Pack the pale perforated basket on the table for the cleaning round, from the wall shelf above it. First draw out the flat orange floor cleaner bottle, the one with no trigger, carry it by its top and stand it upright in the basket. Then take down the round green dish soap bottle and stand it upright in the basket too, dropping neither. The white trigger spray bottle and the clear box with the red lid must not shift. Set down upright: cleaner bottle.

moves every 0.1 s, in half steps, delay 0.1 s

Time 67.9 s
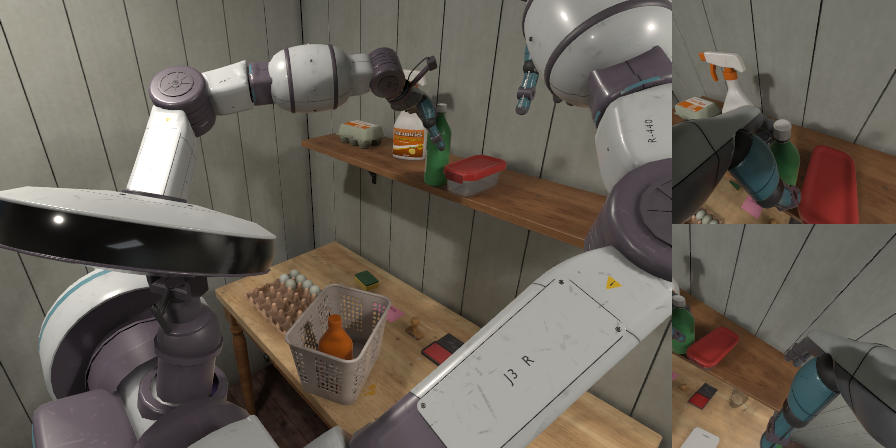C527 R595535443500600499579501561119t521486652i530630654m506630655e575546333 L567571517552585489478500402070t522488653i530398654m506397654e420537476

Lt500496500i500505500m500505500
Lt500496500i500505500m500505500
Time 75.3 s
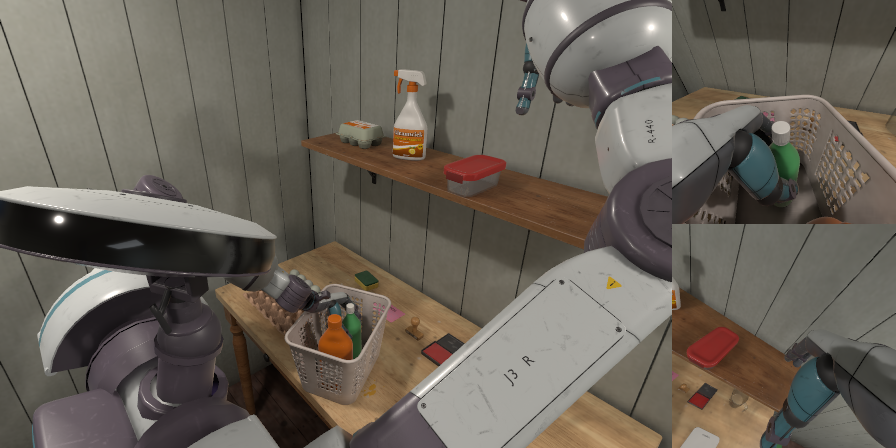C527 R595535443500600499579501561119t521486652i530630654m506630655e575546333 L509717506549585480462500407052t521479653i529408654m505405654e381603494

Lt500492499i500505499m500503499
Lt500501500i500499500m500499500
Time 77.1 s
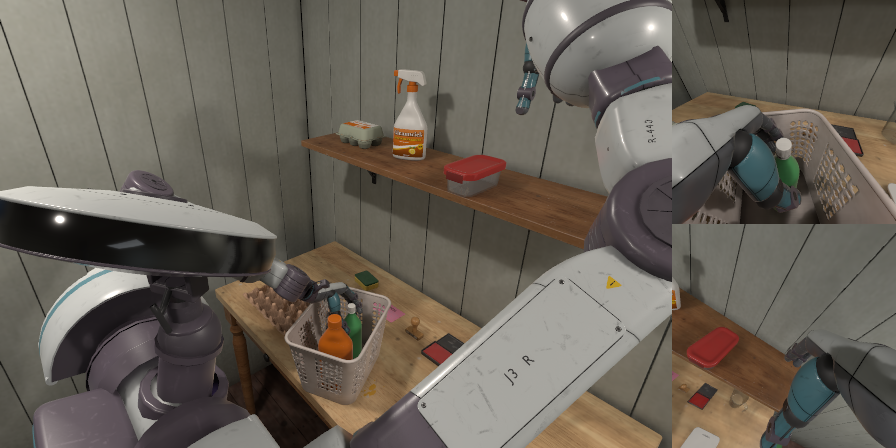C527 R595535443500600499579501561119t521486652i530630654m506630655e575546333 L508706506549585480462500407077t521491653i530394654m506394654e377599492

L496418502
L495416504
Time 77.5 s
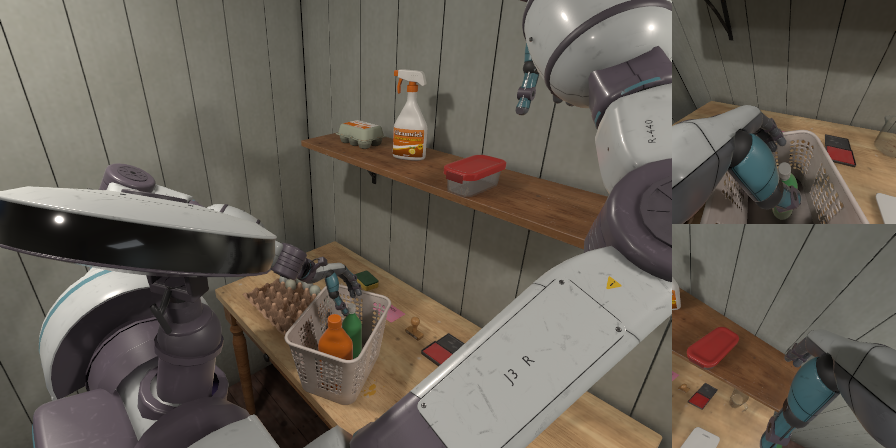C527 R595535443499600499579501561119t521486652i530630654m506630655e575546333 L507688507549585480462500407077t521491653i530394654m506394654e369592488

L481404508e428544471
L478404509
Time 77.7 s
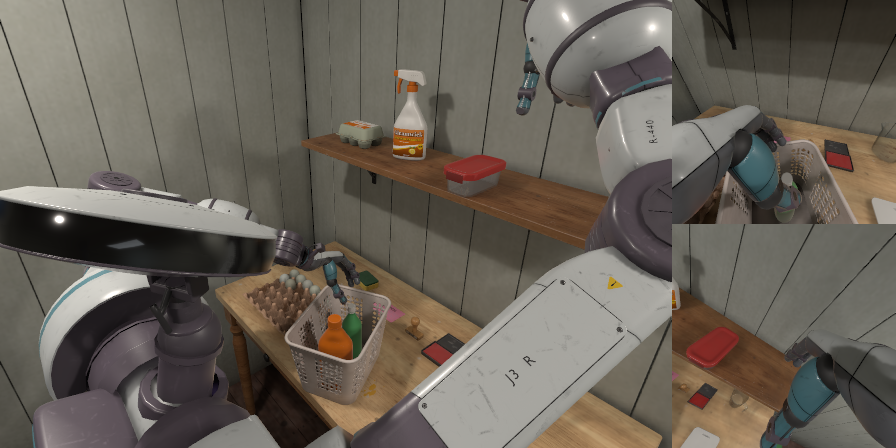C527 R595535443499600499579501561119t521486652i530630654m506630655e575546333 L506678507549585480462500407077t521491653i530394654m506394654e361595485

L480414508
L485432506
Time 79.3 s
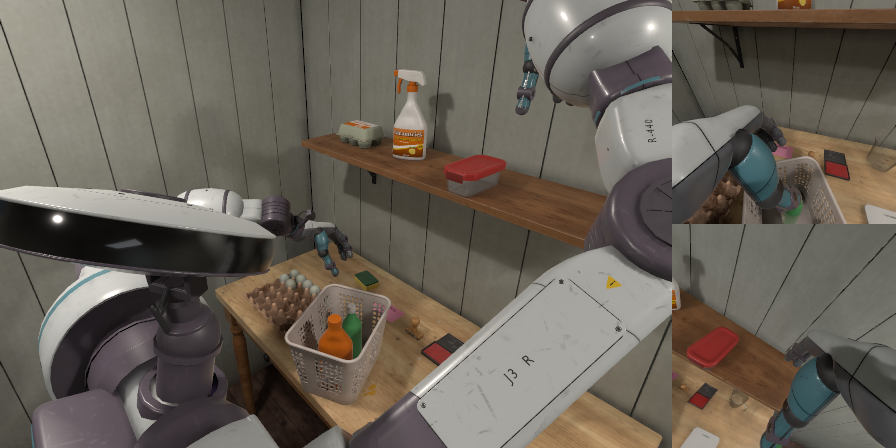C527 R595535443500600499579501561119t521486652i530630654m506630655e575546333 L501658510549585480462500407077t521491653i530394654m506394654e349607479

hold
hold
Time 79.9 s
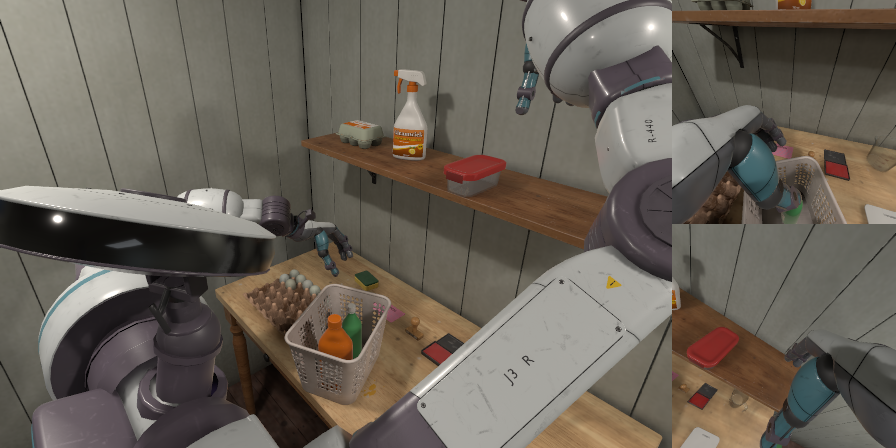C527 R595535443500600499579501561119t521486652i530630654m506630655e575546333 L501658510549585480462500407077t521491653i530394654m506394654e349607479

hold
hold
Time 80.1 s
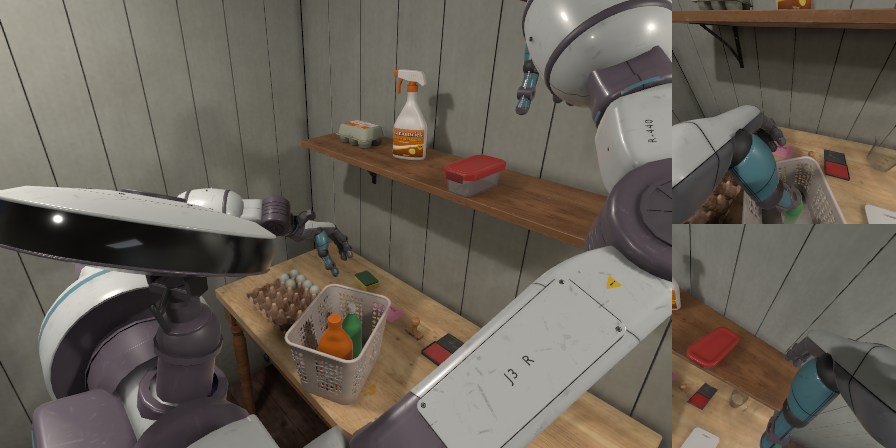C527 R595535443500600499579501561119t521486652i530630654m506630655e575546333 L501658510549585480462500407077t521491653i530394654m506394654e349607479

hold
hold
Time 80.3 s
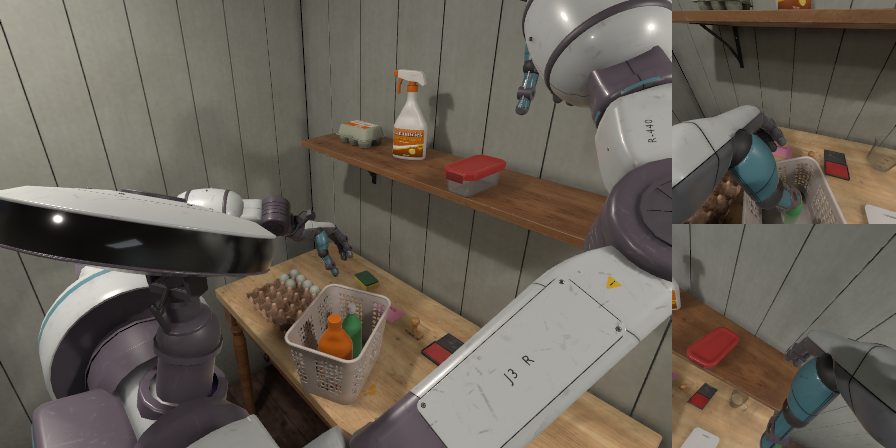C527 R595535443500600499579501561119t521486652i530630654m506630655e575546333 L501658510549585480462500407077t521491653i530394654m506394654e349607479

hold
hold
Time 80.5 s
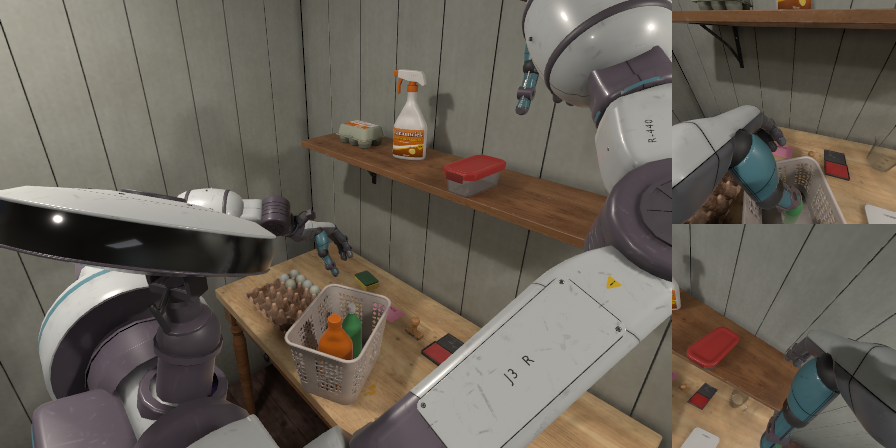C527 R595535443500600499579501561119t521486652i530630654m506630655e575546333 L501658510549585480462500407077t521491653i530394654m506394654e349607479

done
